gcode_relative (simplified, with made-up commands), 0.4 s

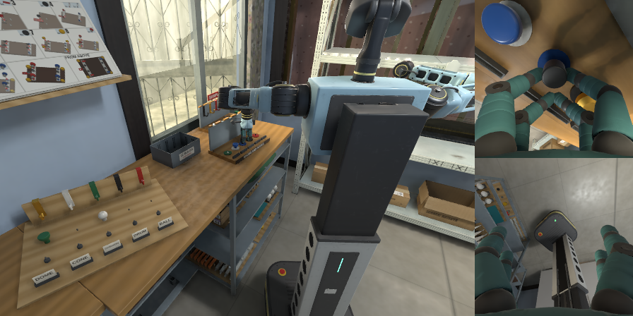R 347 -301 271, 0 0 -100, -68 -73 0, 112, tips 19 -66 131, 19 66 131, -19 66 131, -19 -66 131. L 530 353 57, 0 0 -100, 99 16 0, 20, tips 19 19 130, 19 -18 131, -19 -4 130, -19 5 130. Base. Camera -707 370 676, 85 2 -52, 3 -100 0

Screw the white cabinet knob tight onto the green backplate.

T2 G91 G1 X-13.8 Y5.7 Z-0.2 A0.0 B0.2 C-46.2 S5.9
